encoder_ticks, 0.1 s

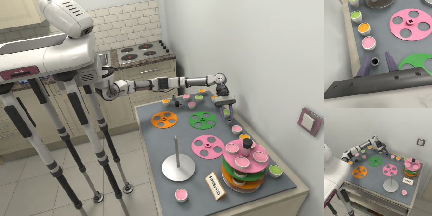R joints -24 72 70 64 75 79 64, 858 -222 74, -10 -69 -71, -99 14 1, 40. Torso joints 687. Base. Camera 372 -1018 808, 12 81 -58, 97 -23 -11
1774,2872,2845,2779,2902,2946,2771,40,687,0,0,2048

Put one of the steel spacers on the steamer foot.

1794,2877,2842,2734,2901,2945,2799,40,687,0,0,2048
